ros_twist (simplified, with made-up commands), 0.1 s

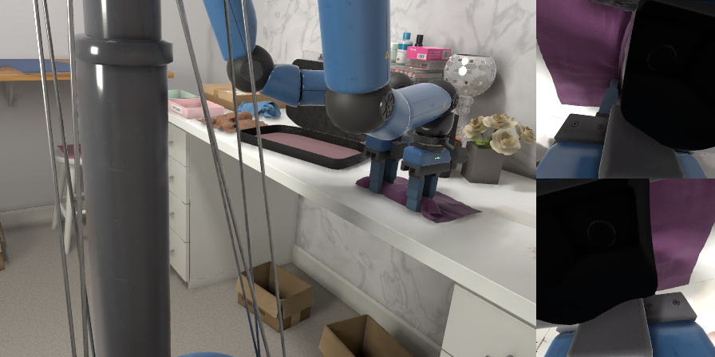R 476 -75 765, 0 0 -100, 100 1 0, 27. L 477 40 765, -1 0 -100, -100 -1 1, 28. Base. Camera -302 -709 1126, 50 80 -32, 86 -51 6

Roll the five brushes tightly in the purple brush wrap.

right_twist: {linear: {x: 0.006, y: 0.000, z: 0.011}, angular: {x: 0.00, y: 0.00, z: 0.00}}
right_gripper: {position: 0.026}
left_twist: {linear: {x: 0.000, y: 0.000, z: 0.000}, angular: {x: 0.00, y: 0.00, z: 0.00}}
left_gripper: {position: 0.025}
cmd_vel: {linear: {x: 0.000, y: 0.000}, angular: {z: 0.00}}
